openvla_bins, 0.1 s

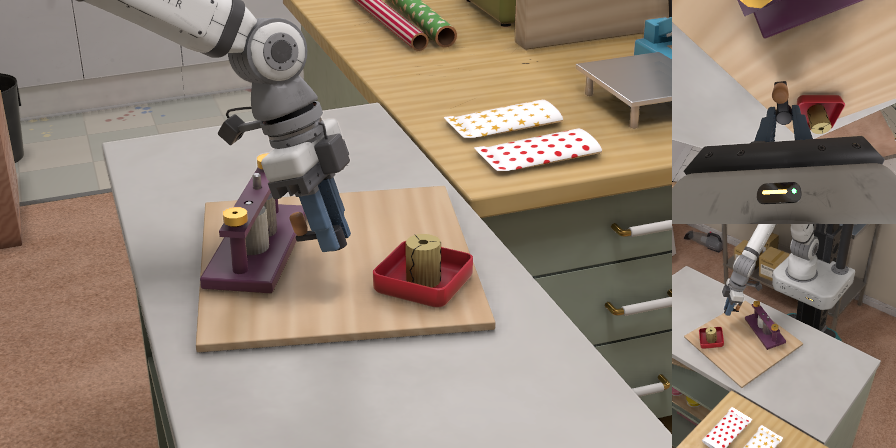R -3 12 1283, 32 89 32, 41 -43 81, 22. Camera 708, -4 -88 -47

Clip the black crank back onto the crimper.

119 113 134 130 121 131 0
